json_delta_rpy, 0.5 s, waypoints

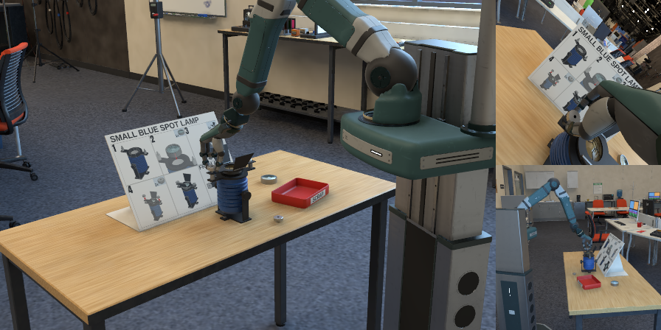R 353 -452 179, 3 0 -100, 49 -87 1, 10, tips 16 29 124, 16 64 125, 6 44 69. Base. Camera 846 1191 745, -33 -89 -31, -94 35 -2

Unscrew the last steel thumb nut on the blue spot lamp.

{"arm": {"position": {"x": 1.2, "y": 3.6, "z": -0.9}, "rotation": {"roll": -19.1, "pitch": 31.3, "yaw": 37.0}, "grip": 0.00, "thumb": {"thumb_x": 0.9, "thumb_y": 14.3, "thumb_z": -4.0}, "index": {"index_x": 2.0, "index_y": -16.0, "index_z": -5.2}, "middle": {"middle_x": 0.0, "middle_y": 0.0, "middle_z": -4.7}}, "base": {"forward": -0.1, "left": 0.0, "turn_left": 0.0}}
